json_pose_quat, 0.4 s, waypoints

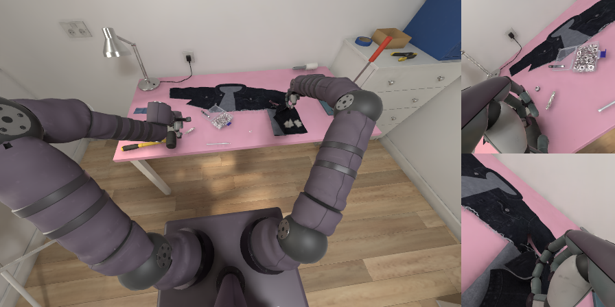R 749 -444 130, 0 0 -100, 100 0 0, 0, tips 16 33 121, 19 46 123, 7 37 66, -9 37 58, -23 36 52. L 600 171 160, -1 0 -100, -100 3 1, 17, tips 15 -17 122, 16 -64 123, 7 -35 80, -9 -32 70, -22 -32 62. Camera 43 -9 773, 54 -7 -84, -12 -99 0
{"right": {"position": [0.749, -0.444, 0.130], "rotation": [0.001, 0.707, 0.707, 0.001], "gripper": 0.000, "thumb": [0.016, 0.033, 0.121], "index": [0.019, 0.046, 0.123], "middle": [0.007, 0.037, 0.066], "ring": [-0.009, 0.037, 0.058], "little": [-0.023, 0.036, 0.052]}, "left": {"position": [0.600, 0.171, 0.160], "rotation": [0.002, 0.697, -0.717, -0.002], "gripper": 0.017, "thumb": [0.015, -0.017, 0.122], "index": [0.016, -0.064, 0.123], "middle": [0.007, -0.035, 0.080], "ring": [-0.009, -0.032, 0.070], "little": [-0.022, -0.032, 0.062]}}

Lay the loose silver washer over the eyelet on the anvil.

{"right": {"thumb": [0.018, 0.042, 0.117], "index": [0.020, 0.036, 0.117]}, "left": {"position": [0.626, 0.064, 0.130], "rotation": [0.001, 0.691, -0.723, 0.000], "gripper": 0.010, "thumb": [0.016, -0.022, 0.122], "index": [0.016, -0.058, 0.123], "ring": [-0.009, -0.032, 0.069], "little": [-0.022, -0.032, 0.063]}}
